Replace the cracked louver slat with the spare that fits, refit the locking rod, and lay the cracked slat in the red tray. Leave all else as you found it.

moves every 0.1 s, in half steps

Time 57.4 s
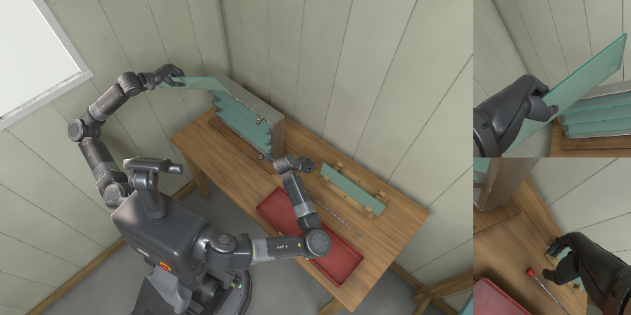C556 R544786415522596484558500581033t515523625i524571625m506571626r490540566l478539559e540759329 L423700484555581519456548424000t514462624i519447625m503449626r487451620l473452609e320714438

R501510492500504500500t500502500m500499500
R502526488502510501500i500499500m500498500
R502548482503518503500
R503562478503522503500
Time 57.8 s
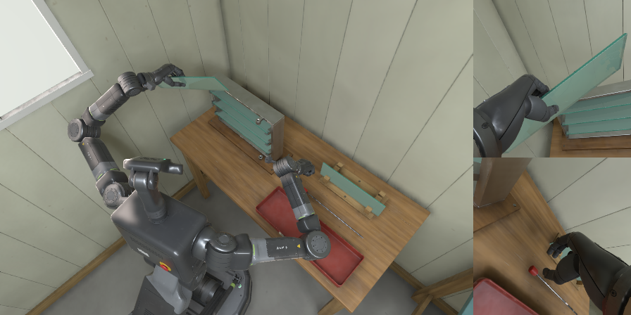C556 R544791413520597483564500577030t515524625i524570625m506570626r490540566l478539559e539762327 L423700484555581519456548424000t514462624i519447625m503449626r487451620l473452609e320714438

R504564476503520503500e495518482
R504558480504516501500
R505546485502512501500
R504540489
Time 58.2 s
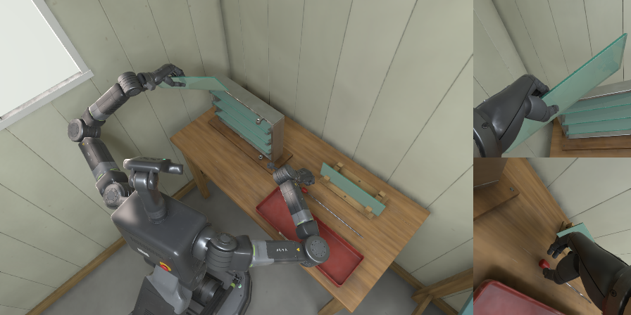C556 R545804409517597483572500569030t515524625i524570625m506569626r490540566l478539559e538765324 L424700483555581519456548424000t514462624i519447625m503449626r487451620l473452609e320714438

R505532491500504500500
R505528491
hold
R501504496
